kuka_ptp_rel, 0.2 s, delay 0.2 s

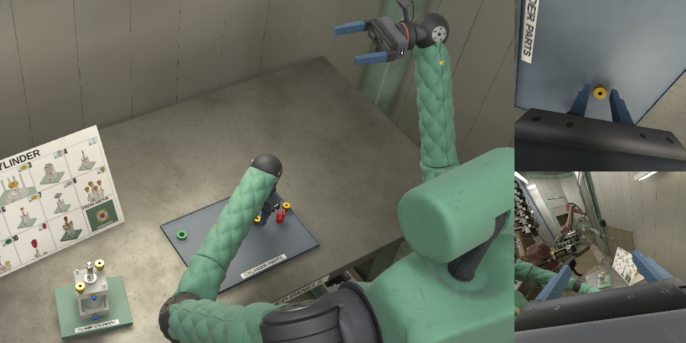R joints 42 18 1 111 -79 86 -24, 731 -162 681, 7 99 -7, 100 -8 -6, 110. L joints 37 11 -51 81 35 -98 -20, 778 -30 40, 0 0 -100, 92 40 0, 36. Torso joints 833. Base. Camera -383 644 1656, 60 -33 -73, -37 -92 12

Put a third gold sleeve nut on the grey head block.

L: PTP_REL {A1 -0.01, A2 -0.03, A3 0.04, A4 -0.01, A5 -0.04, A6 -0.08, A7 0.21}
